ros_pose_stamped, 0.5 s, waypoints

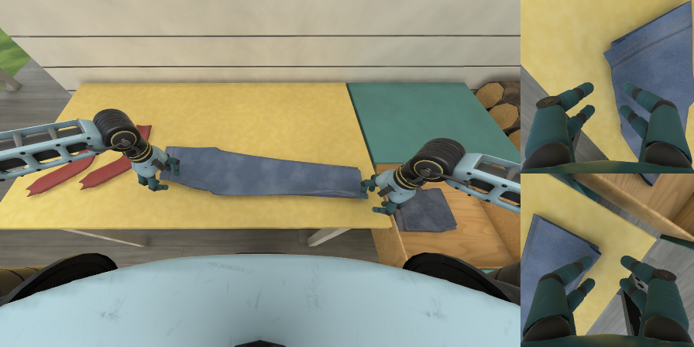R 313 -345 868, 1 1 -100, -88 -47 -1, 37, tips 18 -27 131, 19 26 131, -19 26 131, -19 -26 131. L 380 295 879, 1 -1 -100, 88 -47 1, 38, tips 19 28 131, 19 -26 130, -19 -26 130, -19 27 131. Base. Head 0 62. Camera 116 0 1401, 47 0 -88, 0 -100 0
right_pose: {position: {x: 0.3127, y: -0.3451, z: 0.8683}, orientation: {x: -0.857, y: 0.515, z: -0.001, w: 0.004}}
right_gripper: {position: 0.0367}
right_thumb: {thumb_x: 0.0184, thumb_y: -0.0269, thumb_z: 0.1310}
right_index: {index_x: 0.0186, index_y: 0.0259, index_z: 0.1315}
right_middle: {middle_x: -0.0186, middle_y: 0.0262, middle_z: 0.1311}
right_ring: {ring_x: -0.0186, ring_y: -0.0264, ring_z: 0.1314}
left_pose: {position: {x: 0.3804, y: 0.2948, z: 0.8789}, orientation: {x: 0.856, y: 0.517, z: 0.002, w: 0.006}}
left_gripper: {position: 0.0377}
left_thumb: {thumb_x: 0.0186, thumb_y: 0.0280, thumb_z: 0.1308}
left_index: {index_x: 0.0186, index_y: -0.0259, index_z: 0.1303}
left_middle: {middle_x: -0.0186, middle_y: -0.0264, middle_z: 0.1305}
left_ring: {ring_x: -0.0186, ring_y: 0.0266, ring_z: 0.1307}
base: {forward: 0.0000, left: 0.0000, turn_left: 0.000}
head: {pan: -0.001, tilt: 1.082}

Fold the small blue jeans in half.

right_pose: {position: {x: 0.3551, y: -0.3464, z: 0.8654}, orientation: {x: -0.976, y: 0.216, z: 0.001, w: 0.035}}
right_gripper: {position: 0.0381}
right_thumb: {thumb_x: 0.0184, thumb_y: -0.0275, thumb_z: 0.1311}
right_index: {index_x: 0.0186, index_y: 0.0270, index_z: 0.1317}
right_middle: {middle_x: -0.0186, middle_y: 0.0271, middle_z: 0.1313}
right_ring: {ring_x: -0.0186, ring_y: -0.0275, ring_z: 0.1317}
left_pose: {position: {x: 0.4360, y: 0.3289, z: 0.8857}, orientation: {x: 0.975, y: 0.218, z: 0.005, w: 0.034}}
left_gripper: {position: 0.0406}
left_thumb: {thumb_x: 0.0186, thumb_y: 0.0292, thumb_z: 0.1309}
left_index: {index_x: 0.0186, index_y: -0.0284, index_z: 0.1306}
left_middle: {middle_x: -0.0186, middle_y: -0.0291, middle_z: 0.1307}
left_ring: {ring_x: -0.0186, ring_y: 0.0292, ring_z: 0.1311}
base: {forward: 0.0000, left: 0.0001, turn_left: 0.000}
